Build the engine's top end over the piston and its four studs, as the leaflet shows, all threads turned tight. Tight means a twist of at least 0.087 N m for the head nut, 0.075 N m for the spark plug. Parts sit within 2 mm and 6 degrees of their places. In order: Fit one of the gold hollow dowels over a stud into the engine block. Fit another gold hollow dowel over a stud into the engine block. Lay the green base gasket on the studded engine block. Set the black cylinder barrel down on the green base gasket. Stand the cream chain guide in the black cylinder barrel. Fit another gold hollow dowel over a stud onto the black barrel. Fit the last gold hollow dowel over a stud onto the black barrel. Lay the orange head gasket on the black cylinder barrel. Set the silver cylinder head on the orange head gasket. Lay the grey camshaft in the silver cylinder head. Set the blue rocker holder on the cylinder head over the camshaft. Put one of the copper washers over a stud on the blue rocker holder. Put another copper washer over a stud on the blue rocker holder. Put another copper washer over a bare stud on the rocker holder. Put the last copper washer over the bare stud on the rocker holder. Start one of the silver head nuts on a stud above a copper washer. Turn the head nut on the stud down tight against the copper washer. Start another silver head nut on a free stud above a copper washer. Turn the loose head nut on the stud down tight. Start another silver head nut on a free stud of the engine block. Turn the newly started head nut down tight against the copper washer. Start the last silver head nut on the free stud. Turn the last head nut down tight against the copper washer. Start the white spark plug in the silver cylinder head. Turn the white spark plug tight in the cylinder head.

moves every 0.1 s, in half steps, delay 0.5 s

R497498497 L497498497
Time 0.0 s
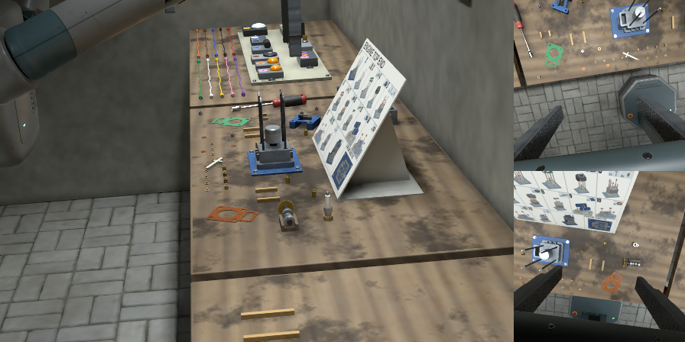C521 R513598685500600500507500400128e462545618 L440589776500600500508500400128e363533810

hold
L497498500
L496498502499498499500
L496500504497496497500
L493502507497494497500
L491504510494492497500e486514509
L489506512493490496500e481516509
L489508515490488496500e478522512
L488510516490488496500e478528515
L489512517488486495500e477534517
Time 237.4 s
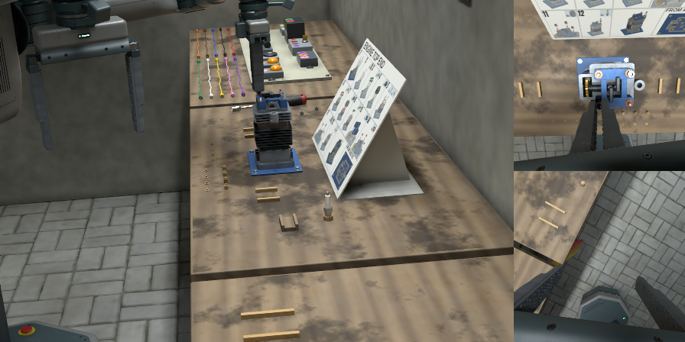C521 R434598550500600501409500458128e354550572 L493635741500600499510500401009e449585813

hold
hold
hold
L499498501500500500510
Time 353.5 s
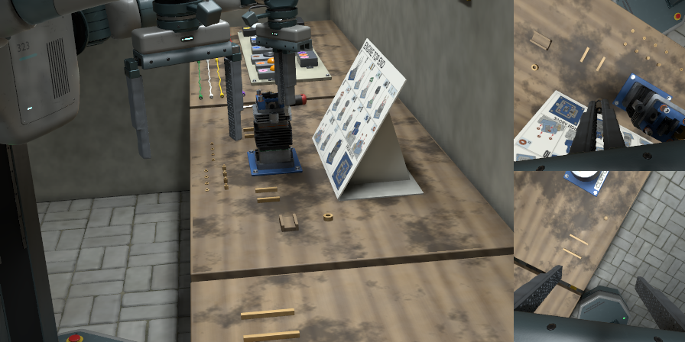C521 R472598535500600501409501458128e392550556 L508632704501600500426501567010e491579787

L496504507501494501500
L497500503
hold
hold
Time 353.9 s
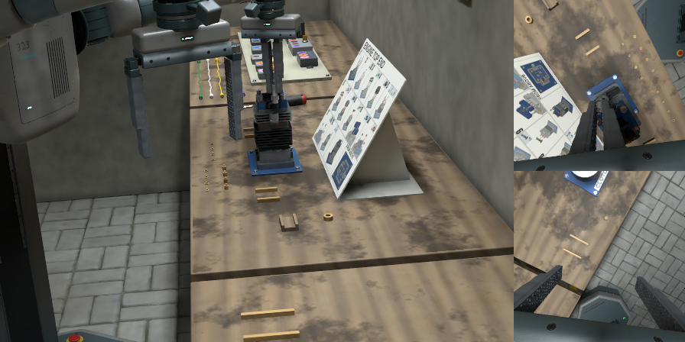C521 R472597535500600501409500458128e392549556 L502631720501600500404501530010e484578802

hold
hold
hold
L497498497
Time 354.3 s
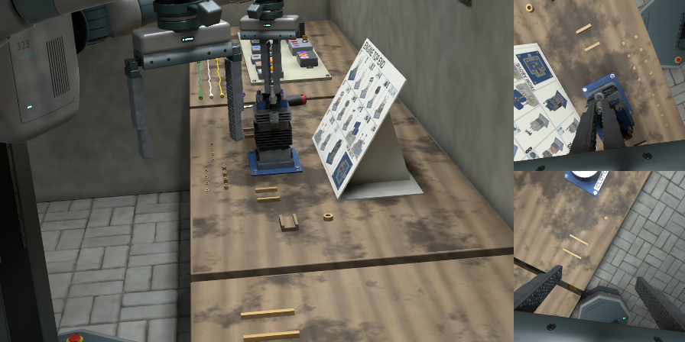C521 R472598535500600501409500458128e392549556 L502632722500600500403500523010e484578804

hold
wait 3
L499506501
L497514503501500499500
L497518503
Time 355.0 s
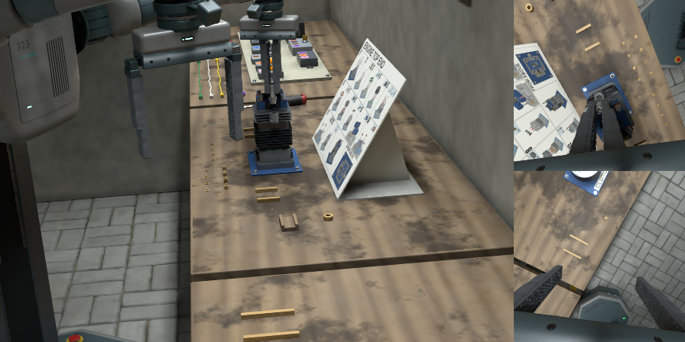C521 R472598535500600501409500458128e392549556 L501632722500600501403500523010e484578804

L499518501
L499514501
L497510500
L499508501
L499506501
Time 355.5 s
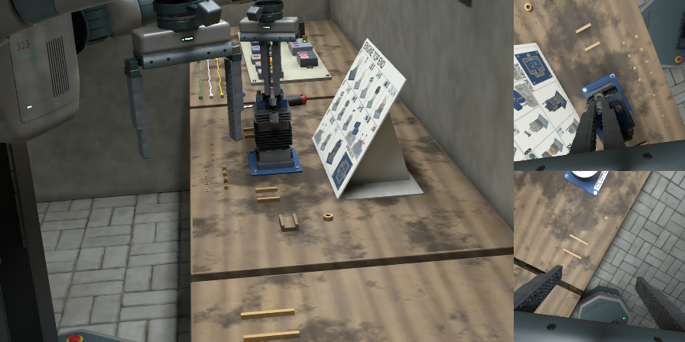C521 R472598535500600501409500458128e392549556 L501633722500600501403500523010e484579804

hold
hold
hold
L499502501500548500500
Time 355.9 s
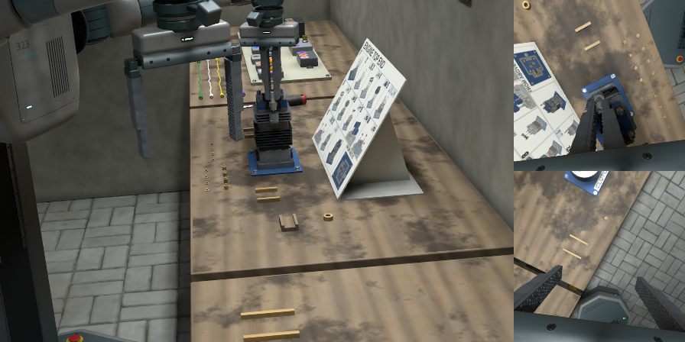C521 R472598535500600501409500458128e392549556 L501636722500600501403500523010e484580804

L499502501500596500500
L499502501500632500500e501506499
L499502501500642500500
L499500501500644500500
L497500500500644500500
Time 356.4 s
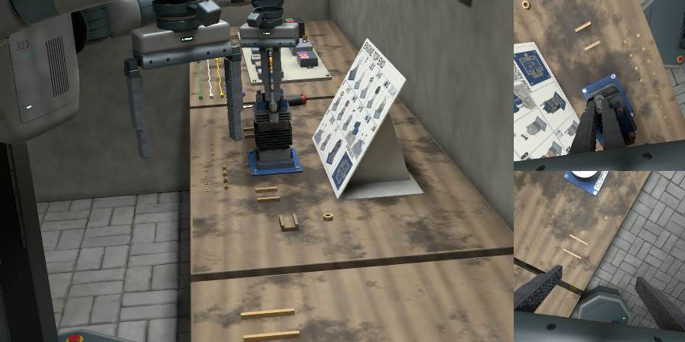C521 R472598535500600501409501458128e392549556 L502636722500600501403500524010e484580804

L497500500500644500500
L497500500500644500500e501504499
L497500500500644500500
L497500500500644500500
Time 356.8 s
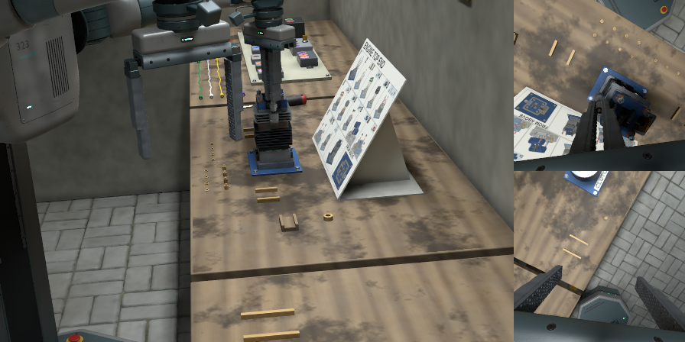C521 R472598535500600501409501458128e392549556 L502636722501600500442500581010e484581804

L497500500500642500500
L497500500500642500500
L497500500500642500500e503508497
L497500500500644500500
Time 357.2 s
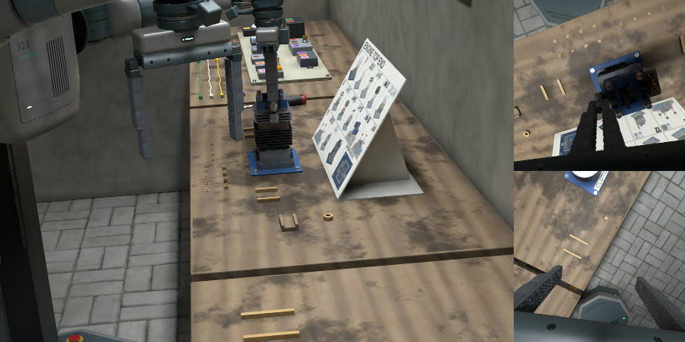C521 R472598535500600501409500458128e392549556 L502636722501600500520500598010e484583804

L496500502500644500500
L496500502500642500500e501502499
L496500502500644500500
L496500502500646500500
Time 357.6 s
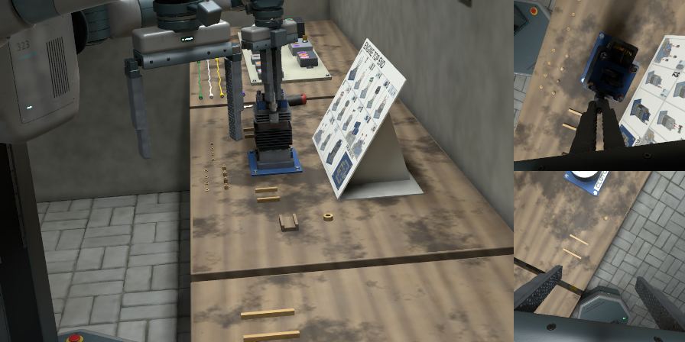C521 R472598535500600501409500458128e392549556 L502636722500600499586500552010e484584804

L496500502500648500500
L496500502500648500500
L496500502500650500500e504504493
L496500502500650500500
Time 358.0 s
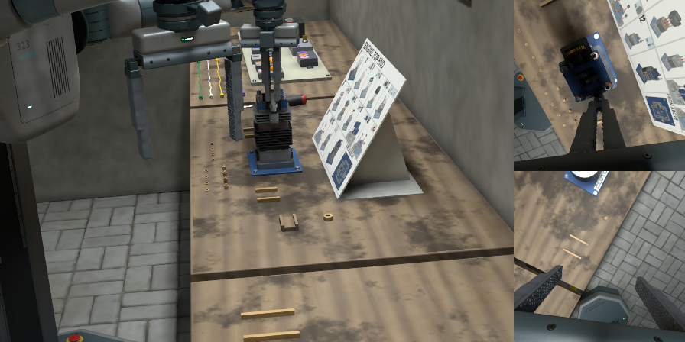C521 R472598535500600501409500458128e392549556 L501636722500600499596500472010e484585804

L497500503500650500500
L497500503500650500500
L497498503500650500500
L497498503500650500500e504508493
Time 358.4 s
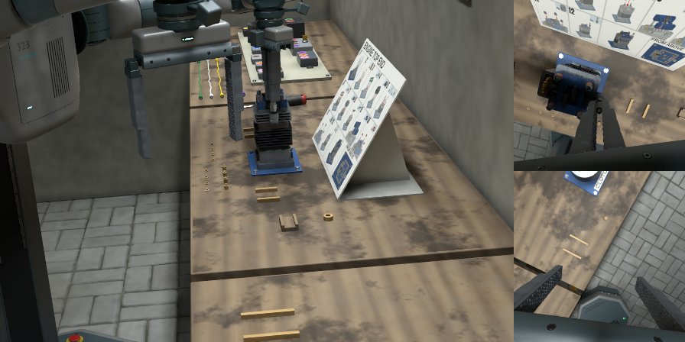C521 R472598535500600501409500458128e392550556 L501636722499600500542500409010e484586804

L497498503500632500500
L497498503500588500500
hold
hold
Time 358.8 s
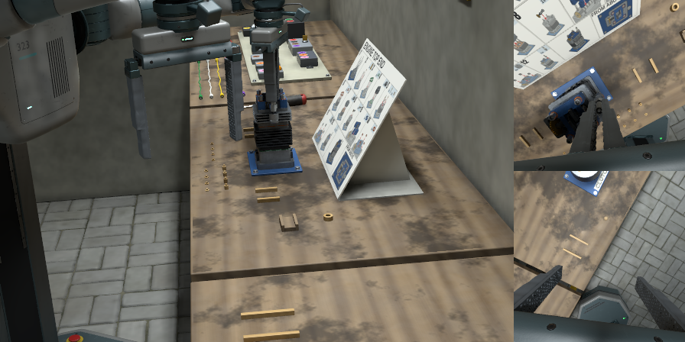C521 R472598535500600501409500458128e392549556 L501636722499600500459500409010e484586803

hold
hold
L497498503500500500510
L497498500499492499508e499492501
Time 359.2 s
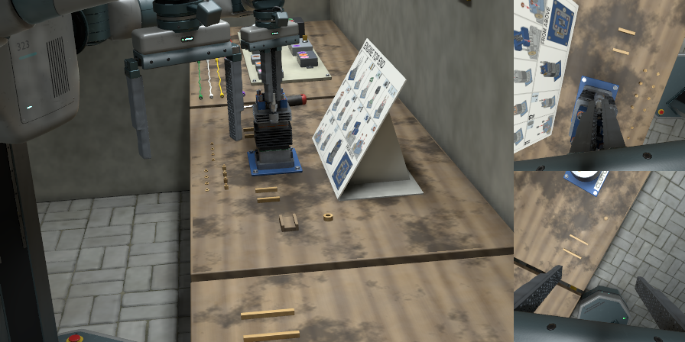C521 R472598534500600501409500458128e391549556 L501636722500600501411500455010e485587803

L497498500499454499500e497476503
L499498499499408499500
L499498499500376500500e500482500
L499498499500362500500
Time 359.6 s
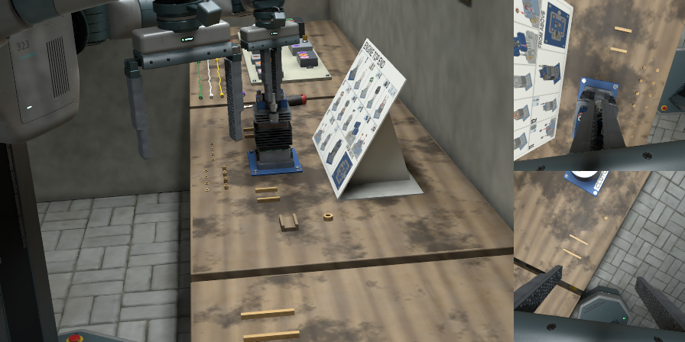C521 R472598535500600501409500458128e391549556 L501636722500600501409500458014e485588803

L499498501500358500500
L499498501500358500500e500492500
L499498501499356499500
L497496500499356499500
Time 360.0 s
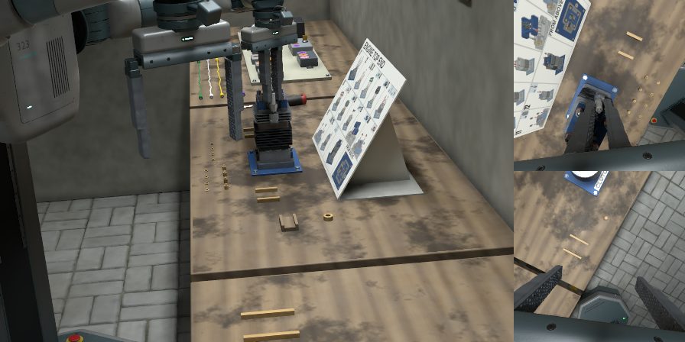C521 R472598535500600501409500458128e392549556 L501636722500600500426500433018e484585804

L497498500500356500500
L497498500500358500500e503494494
L499498499500358500500
L497498500500358500500
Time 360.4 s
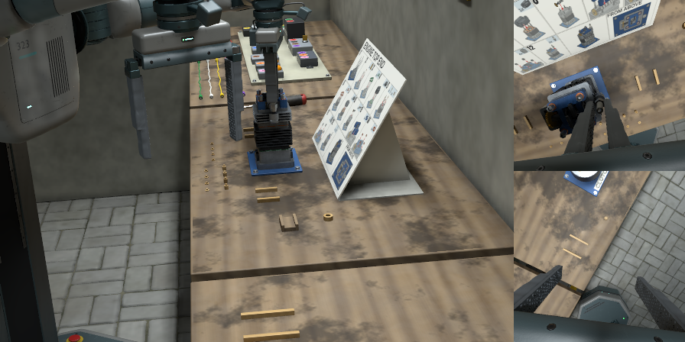C521 R472598535500600501409500458128e392549556 L501636722500600500488500401018e484583804

L497498500500356500500
L497498500499356499500e499490501
L499498501499356499500
L497496500499358499500
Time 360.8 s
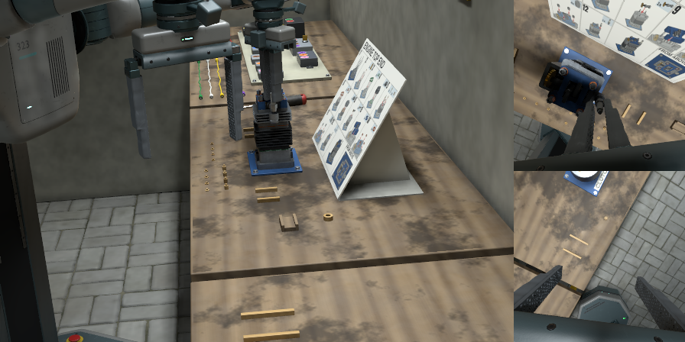C521 R472598535500600501409500458128e392549556 L501636722500600500572500431018e484582804

L497498500500358500500
L497498500500358500500
L499498501500358500500e503494494
L499498501500356500500
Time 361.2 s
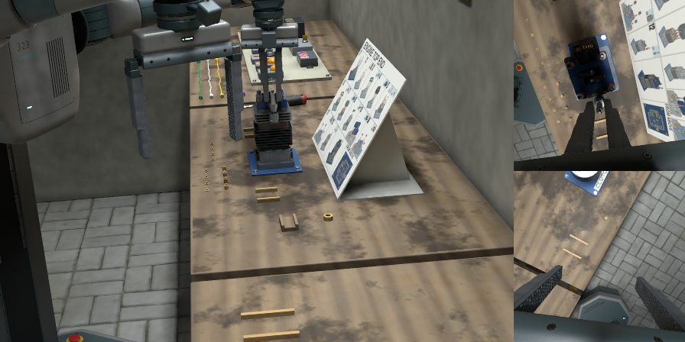C521 R472598535500600501409500458128e392550556 L501636722500600500600500506018e484581804

L497496500500356500500
L497498500500356500500e500490500
L497498500500358500500
L499498501500358500500
